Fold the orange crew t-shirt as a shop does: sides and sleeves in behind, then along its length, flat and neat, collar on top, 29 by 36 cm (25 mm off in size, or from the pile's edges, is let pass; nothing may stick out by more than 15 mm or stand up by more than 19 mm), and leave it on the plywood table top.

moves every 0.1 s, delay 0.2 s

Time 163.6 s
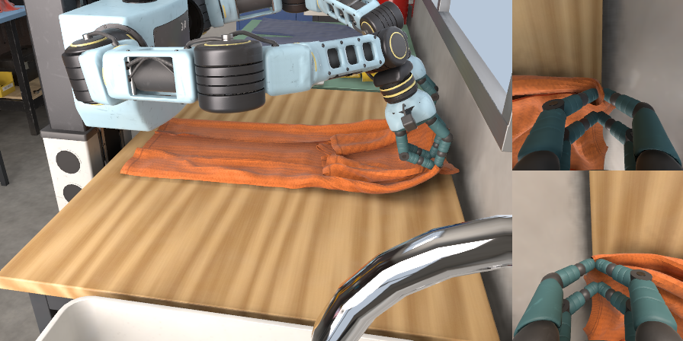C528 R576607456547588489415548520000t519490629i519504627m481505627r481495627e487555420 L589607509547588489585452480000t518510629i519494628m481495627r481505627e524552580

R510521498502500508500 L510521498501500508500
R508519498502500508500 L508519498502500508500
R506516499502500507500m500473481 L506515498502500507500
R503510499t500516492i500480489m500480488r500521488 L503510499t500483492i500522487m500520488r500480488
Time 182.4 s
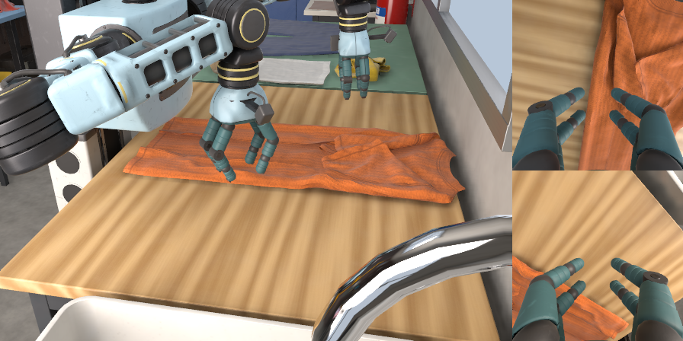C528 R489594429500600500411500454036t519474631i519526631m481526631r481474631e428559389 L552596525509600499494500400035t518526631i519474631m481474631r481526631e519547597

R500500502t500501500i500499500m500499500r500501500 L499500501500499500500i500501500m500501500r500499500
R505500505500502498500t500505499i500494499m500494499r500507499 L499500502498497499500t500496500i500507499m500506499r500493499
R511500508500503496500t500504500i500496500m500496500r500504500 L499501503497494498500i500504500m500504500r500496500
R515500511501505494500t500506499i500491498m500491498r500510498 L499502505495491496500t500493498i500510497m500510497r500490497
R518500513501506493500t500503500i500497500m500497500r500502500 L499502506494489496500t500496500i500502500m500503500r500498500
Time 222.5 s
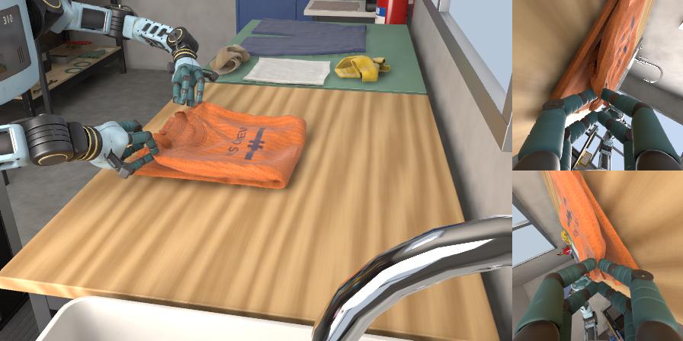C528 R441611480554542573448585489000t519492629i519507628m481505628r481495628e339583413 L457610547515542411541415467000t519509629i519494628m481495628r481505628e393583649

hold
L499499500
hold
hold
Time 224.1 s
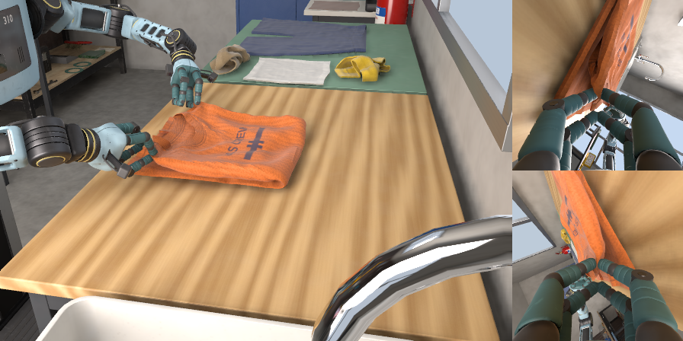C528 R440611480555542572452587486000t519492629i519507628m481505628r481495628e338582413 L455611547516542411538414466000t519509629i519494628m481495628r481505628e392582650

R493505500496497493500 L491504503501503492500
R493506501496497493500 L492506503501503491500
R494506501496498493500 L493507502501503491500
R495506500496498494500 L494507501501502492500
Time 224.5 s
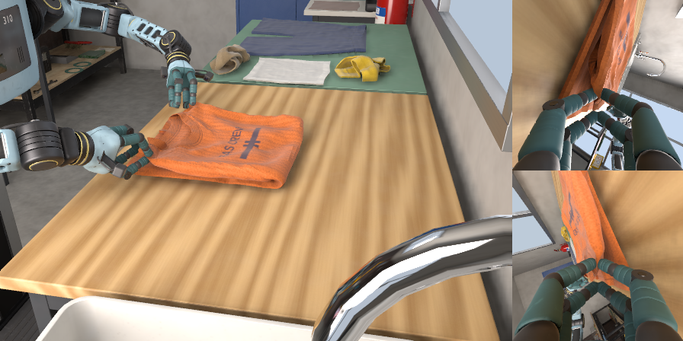C528 R437613480556541572460589480000t519492629i519507628m481505628r481495628e336582413 L453612548518541411528411464000t519509629i519494628m481495628r481505628e389581652

R496505500497498495500 L496506501501502494500
L497505501501501496500
L498502501
R499500500 L499500501500500499500
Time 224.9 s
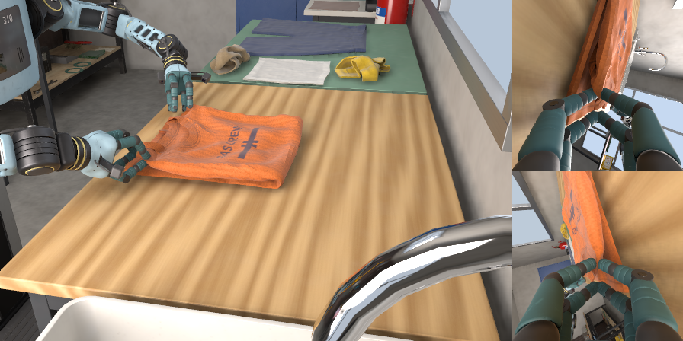C528 R436615480557540572466591476000t520492629i519507628m481505628r481495628e334582413 L451615548519541411520409463000t519509629i519494628m481495628r481505628e388582652

hold
hold
L499500500
hold
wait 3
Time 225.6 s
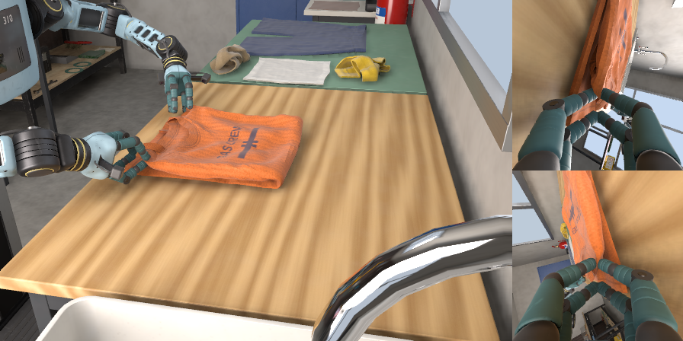C528 R436615480557540572466591476000t520492629i519507628m481505628r481495628e334583413 L451615549519541411520409463000t519509629i519494628m481495628r481505628e388582652

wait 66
Li500530479
Rt499516492i500476486m500478486r500522486 L499499500t500484492i500524485m500523485r500477485
R499499501t499503498i500493496m500495497r500505497 L499498500t500497499i500506497m500505497r500494497
R499498500t499493502i500507502m500509503r500490503 Lt500507502i500492502m500490502r500509502
R499497500t499490502i500511503m500512503r500487503 L499497500t500509503i500488503m500487503r500512503
R499497500t500489503i500513503m500511503 L499497501t500510502i500486503r500512502
Rt500494502i500508502 Lt500505501i500492502
R499498500t500499501i500503501 L499498500
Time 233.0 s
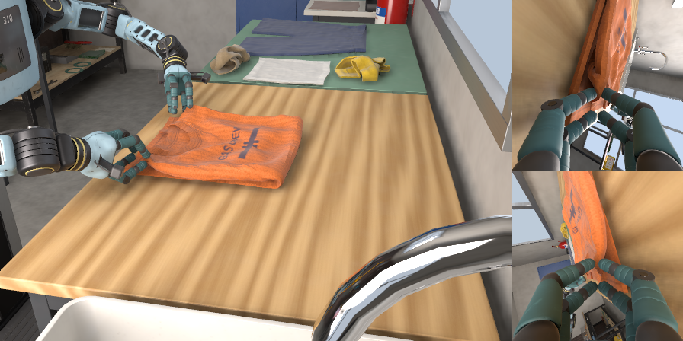C528 R436614480557540572466591476013t518485630i519513630m481513630r481487630e334582413 L451614548519541411520409463012t519515631i519487630m481487630r481512630e388582652

hold
Rt500501499i500499500m500501500 Li500501500
hold
hold
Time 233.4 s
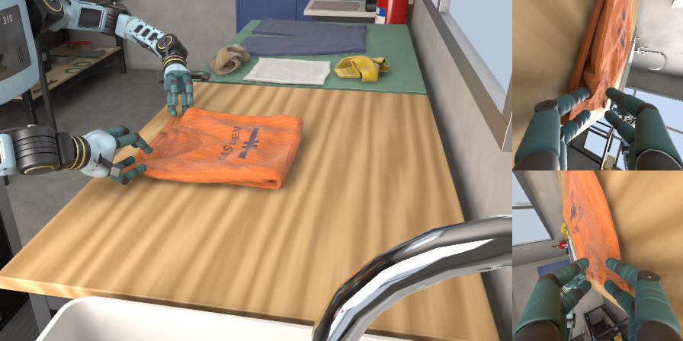C528 R436614480557540572466591476020t519482631i519518631m481518631r481482631e334582413 L451614548519541411520409463021t519518631i519482631m481482631r481518631e388581652

L499499501
R498499496499502500500 L499499505501499500500
R496498492498503501500 L499498510502497500500
R494496486497505502500 L499496515502495501500
R492495483497506502500 L500495519503494501500
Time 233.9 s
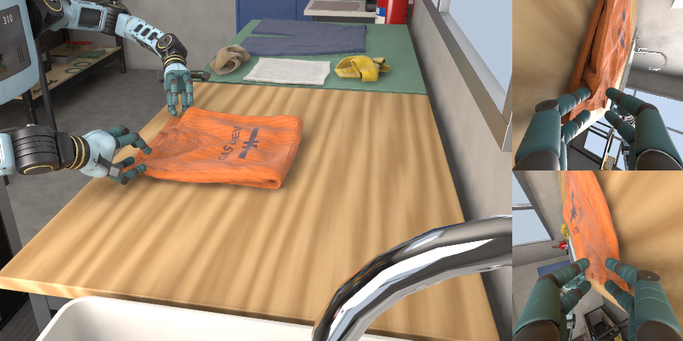C528 R436614479558541570465591476020t519482631i519518631m481518631r481482631e333581412 L451614550520541411520410462020t519518631i519482631m481482631r481518631e387580653

R491493481497507502500 L500493521504493501500
R491490479497508502500 L500490522504492501500
R491487479496509503500 L500487523505491501500
R491485479496509503500 L500485523505491501500
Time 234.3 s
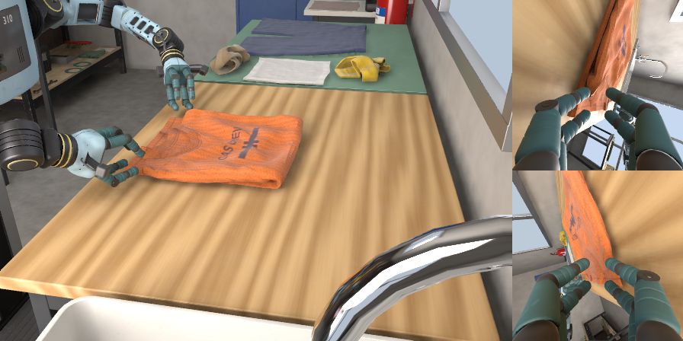C528 R434612474562545565461589475020t519482631i519518631m481518631r481482631e330576411 L452612556526545414524411461020t519518631i519482631m481482631r481518631e384575656

R492483480496509503500 L500483521505492501500
R493481482497508503500 L501481519504492501500
R494480484497508502500 L501480517504492501500
R495481487497507502500 L501480515504492501500
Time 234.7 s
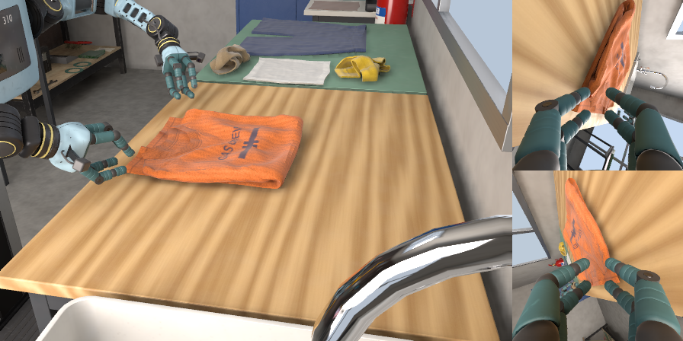C528 R431606465567550555455586476020t519482631i519518631m481518631r481482631e323565410 L453606565535550421530414458020t519518631i519482631m481482631r481518631e378563659

R495482489497506502500 L500482512504493500500
R496484492497506502500 L500484509503495500500
R498489495 L500489505502497500500
hold
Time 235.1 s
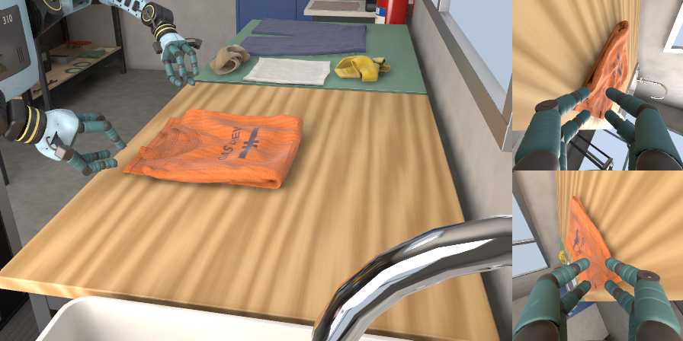C528 R429600461570554547451584477020t519482631i519518631m481518631r481482631e319559411 L453600569542554427534416457020t519518631i519482631m481482631r481518631e374557660

L499498501500499500500
R499499500
hold
R500499500i500499500 L500499499t500498500i500501500m500501500r500498501
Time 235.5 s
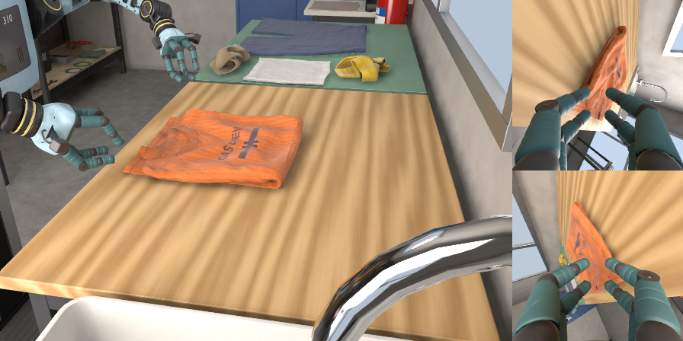C528 R429599460570555546450583477020t519482631i519518631m481518631r481482631e318559411 L454599570543555428535417457020t519518631i519482631m481482631r481518631e374556660

R508499500500502500500t500503499i500494498m500494498r500505498 L507499496500499500500t500496499i500505498m500505498r500496499
R517498500500504500500t500503500i500497500m500497500r500503500 L517498493501497500500t500497500i500503500m500503500r500498500
R527497500499506501500t500504499i500493498m500493498r500507498 L526498489501494500500t500496498i500506498m500506498r500495498
R533497500499507501500t500502501i500499501m500499501r500501501 L532497487501492500500t500498501i500502501m500502501r500498501
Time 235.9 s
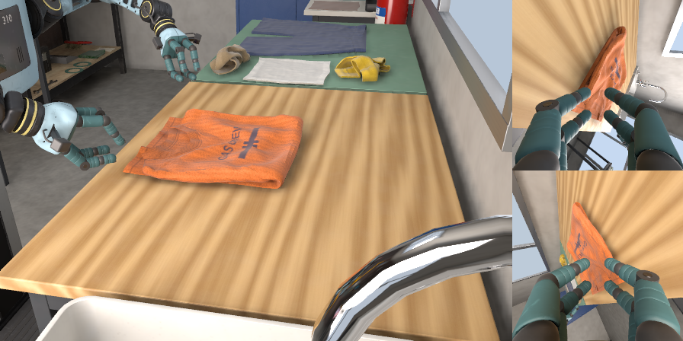C528 R431598460571555544449583478015t519484630i519515631m481515630r481485630e321562411 L456598569543555429535417457015t519516631i519485630m481485630r481516631e376559660

R537497500499508500500t500504499i500493498m500494498r500506498 L536496485501491500500t500497499i500505499m500505499r500495499
R539497501499509500500t500502501i500499501m500499501r500501501 L538496483501490500500t500499501i500501501m500501501r500499501e538543477
R542497502499510500500t500504499i500494498m500494498r500506498e544531509 L541497481501490500500t500496499i500506498m500506498r500494498
R544498503499511500500t500501501i500500501m500500501r500500501 L542498479501490500500t500498501i500501501m500501501r500498501
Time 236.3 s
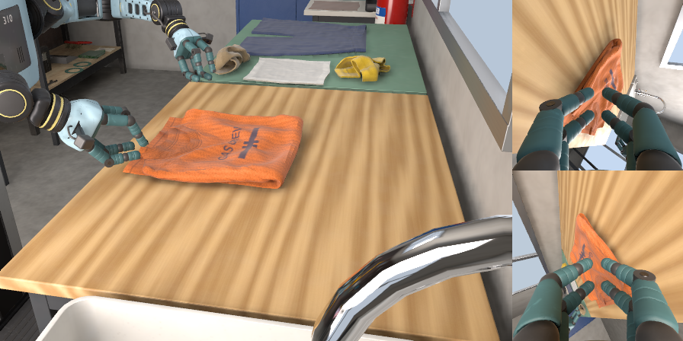C528 R442598460573556539447582481008t519487630i519511630m481512630r481488630e329571410 L466598564548556433539418459009t519513631i519488630m481488630r481513630e384571656

R546499504498511500500t500504499i500494498m500495499r500505499 L544499478502489500500t500497499i500506498m500506498r500494498
R547500505498511501500t500502501i500499502m500500502r500500502 L545500478502488500500t500498500i500501501m500501501r500500501
R547501506498512501500t500504500i500497501m500498501r500502501 L545501477502488499500t500496500i500503501m500503501r500497501
R546503506498512501500t500503500i500498501m500498501r500502501 L544502476502488499500
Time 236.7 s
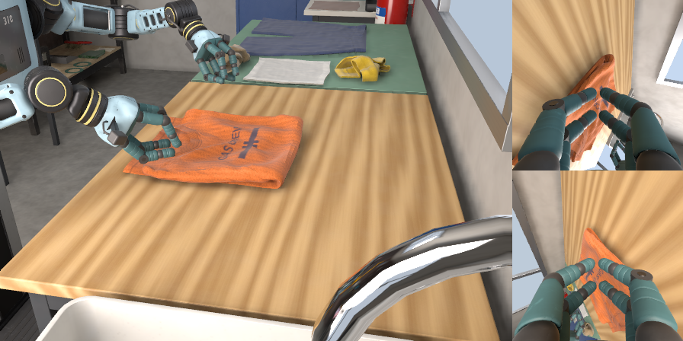C528 R459598460577557529444582487002t519490630i519508630m481508630r481491630e345581414 L482598557556558440545419463002t519510630i519492630m481492630r481509630e398583645

R545504507498513500500t500505500i500497500m500496500r500504500 L542503476502488499500t500496501i500503501m500503501r500497501
R543505507498513500500t500502500i500496499m500497499r500503499 L541504477502488500500t500499500i500502500m500502500r500499500
R541506507498512500500t500510495i500484492m500485492r500515492 L539505479502488500500t500492496i500512494m500512494r500488494
R538507507498512500500t500507497i500488495m500489495r500510495 L537506480502488500500t500488494i500519490m500519490r500481490
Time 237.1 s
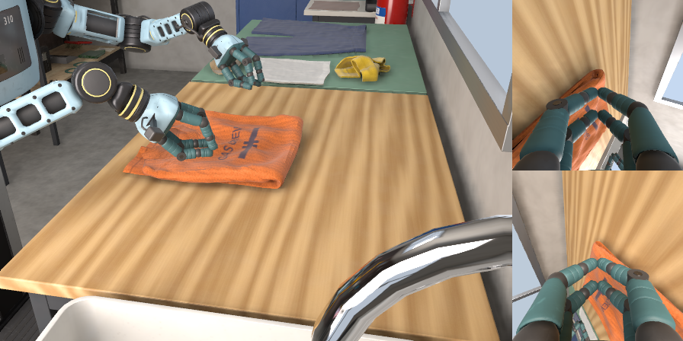C528 R477599462579559515441580495000t519493631i519507631m481507631r481493631e366587424 L500599547564559451550420469000t519507632i519493632m481493632r481508632e412589626

R535508507498512500500t500503499i500494498m500495499r500505499 L533507481502488499500t500487493i500521489m500520489r500479489
R532509506499512500500m500496499r500504499 L530507483502488499500t500494498i500511496m500510496r500490496
R528509506499511500500i500495498 L526508485502488499500t500498499i500504498m500504498r500496498
R524510505498511500500 L523509487502489500500m500504498
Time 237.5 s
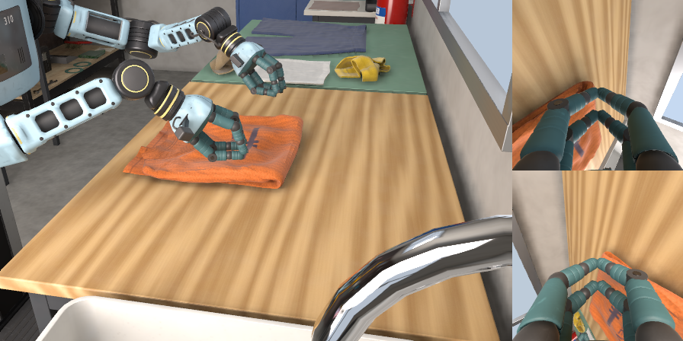C528 R491602463580560503440580502000t519493631i519506631m481506631r481494631e377588434 L512602540570560462555420474000t519505630i519495631m481495631r481506631e419588612

R520510504498511501500 L519509489502489500500t500498499m500504498r500496498
R517510503498510501500r500504498 L516509491501490499500t500498499
R514509502499509500500 L513509493501491499500i500504498r500496498
R511509502499508500500t500503499 L510509495501492500500m500504498
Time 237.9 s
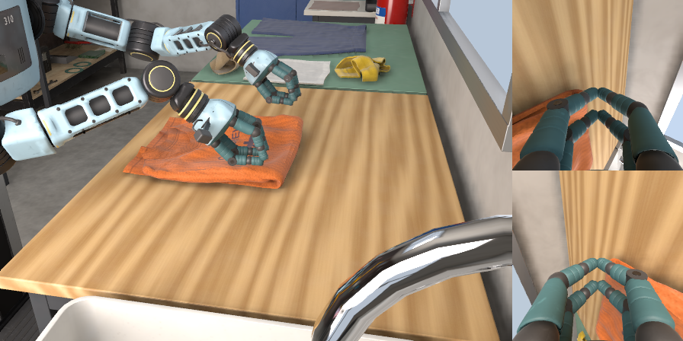C528 R499606464579561491439579509000t519493631i519506631m481506631r481494631e385587443 L520605536574561472558421480000t519507631i519494631m481494631r481507631e422586600

R508508501499507500500m500496498 L507508496501493500500
R505507501499506500500t500502498e508494512 L505508498501493500500t500498499e502494485
R502508499499505500500i500495497e505494506 L503508500e502494491
R500509499e503495502 L501508502e501495497
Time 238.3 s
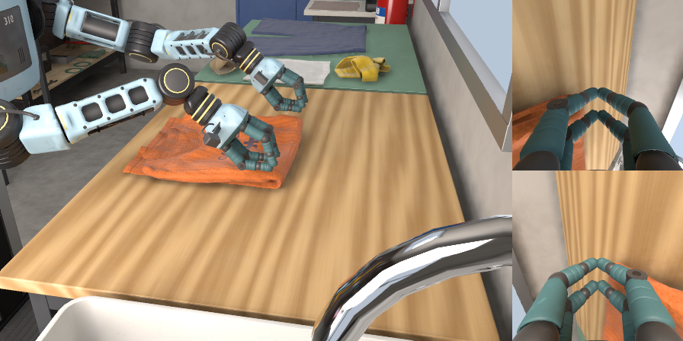C528 R503609464577561484440579513000t519493631i519506631m481506631r481493631e388586448 L524609535576562480560421485000t519507631i519494631m481494631r481507631e422585594

R498509497i500496498 L500509504
R498509496 L500510505
R498509496 L499510506
R498507496 L499510506t500490495i500516491m500516491r500484492
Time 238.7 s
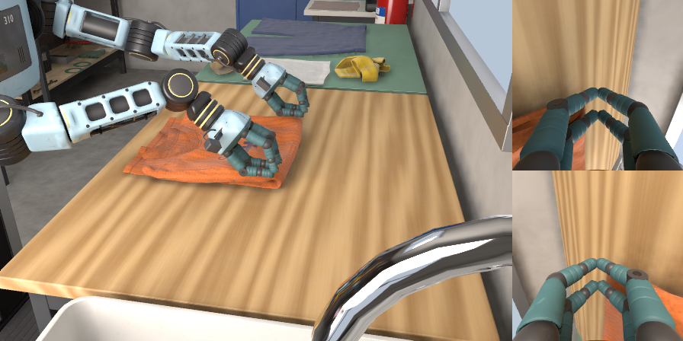C528 R503612463577561481440579514000t519493630i519505631m481506631r481493631e388585448 L524611535577562482560421486000t519507631i519494631m481494631r481507631e423584594

R498506496t500511495i500484491m500484491r500516491 L499509505t500481488i500529480m500529480r500471480
R498506497t500520489i500471480m500471480r500529480 L500508504t500475484i500536472m500535472r500464472
R498507498t500525484i500465471m500465472r500535472 L499507503
R498507499i500465472 L499507501r500465473
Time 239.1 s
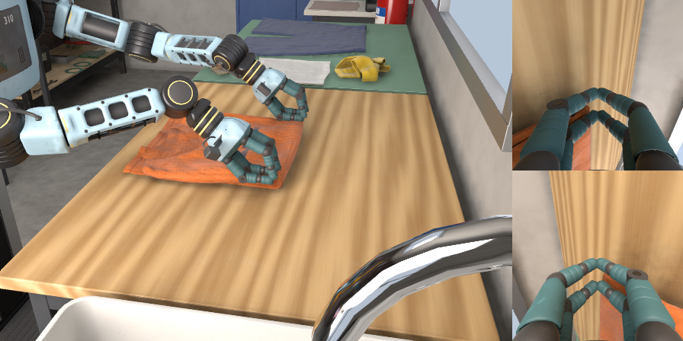C528 R503615462577561482440579514000t519494630i519505630m481505630r481494630e388586447 L525615537577562482560421486000t519505629i519495630m481496630r481506630e422585595

Rr500534473 L498505501m500535473
R499502500m500466473 Li500536473
R499500500t500524485i500464472m500465473
L499499500
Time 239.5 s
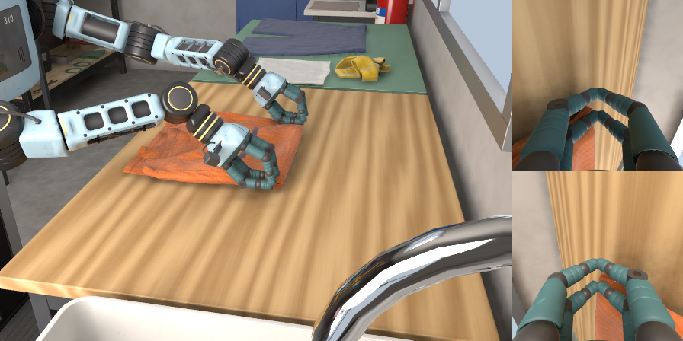C528 R502618462577561482440579514000t519495629i519504630m481505630r481495630e387587447 L525618538577562482560421486000t519505629i519495630m481496630r481505630e422586595

R498494500 L499494500i500536472r500465473
R498488500 L499488500
R499479500 L499479500
R499474501 L498474499
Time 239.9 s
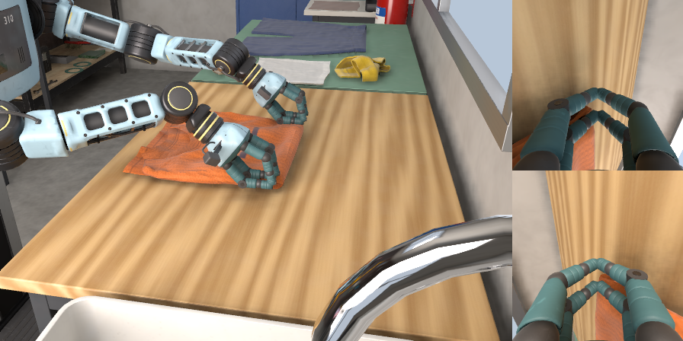C528 R502616462577561482440579514000t519495629i519504630m481504630r481495630e387587447 L525616537577562482560421486000t519505629i519495630m481496630r481505630e422586595

R499479502 L498479499
R499488501 L498488500
hold
Rt500522487i500467475m500468476r500532476
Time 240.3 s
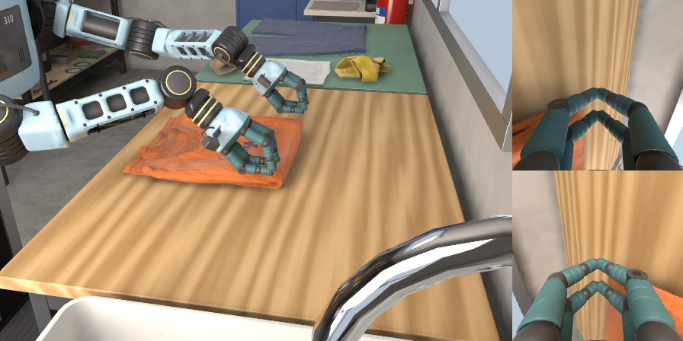C528 R502609462577561482440579514000t519495629i519504630m481504630r481495630e388584447 L524609537577562482560421486000t519505629i519495630m481496630r481505630e423583596

Rt500516491i500475483m500476484r500524484 L499499500t500481489i500530479m500529479r500471480
Rt500509495i500483490m500484491r500516491 Lt500487493i500522486m500521487r500479487
R497499500t500503498i500493496m500494496r500506496 L498499500t500494497i500512493m500512494r500488494
R492497501t500499500i500499499m500500499r500500499 L492497502t500501500i500502499m500502499r500498499
R486494503 L485495504i500501499m500501499r500499499
R476492505 L473492506
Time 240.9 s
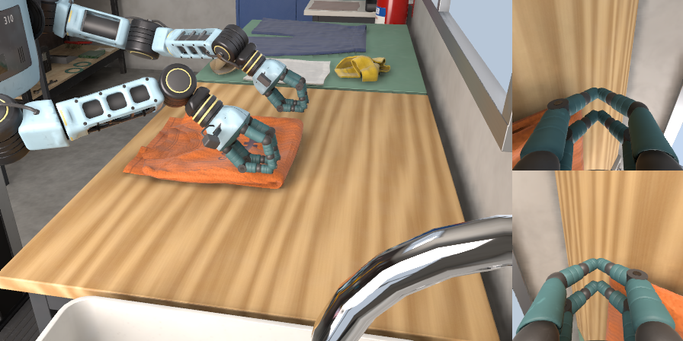C528 R502609462577561482440579514000t519494630i519505630m481505630r481494630e388584447 L525609537577562482560421486000t519505629i519495630m481495630r481506630e423583596

R467491506 L463491508
R458491507t500498501i500502501m500502501r500498501 L452491510
R451493508 L444493512
R446495508t500499501m500501501 L439495513
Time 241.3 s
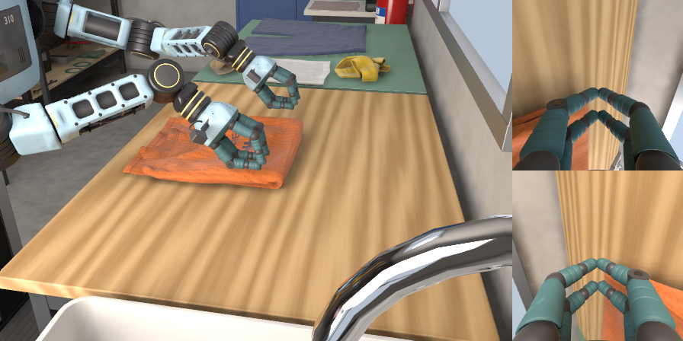C528 R494607464577561482441579514000t519492630i519506630m481507630r481493630e382586439 L515607540577561482560421486000t519507630i519494631m481494630r481507630e420587607

R445498508t500501500i500500501m500499501r500500501 L438498513t500501501i500499501m500498501r500501501
R449501508t500502500i500499500r500501500 L442501512
R455504507t500501500i500501500m500500501r500500501 L449505510m500499501r500500501
R465507506t500507496i500487493m500488493r500511494 L460507508t500499500i500501500r500499500
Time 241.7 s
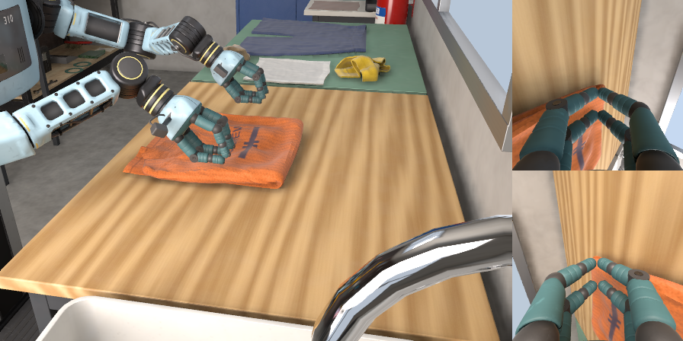C528 R476605467577561482441579514000t519491631i519508631m481508631r481491631e373589431 L495605544577561481559421486000t519508630i519493631m481493631r481508631e414590621

R474508504t500517490i500473482m500474483r500525484 L471508506t500494496i500512493m500511494r500489494
R484506503t500524484i500464471m500465472r500535473 L483506504t500484491i500526483m500525484r500475484
Rt500517489i500472479m500473480r500527481 L492503502t500477485i500535472m500535472r500466473
Rt500510494i500480488m500482488r500518489 Lt500483489i500527480m500527480r500473481
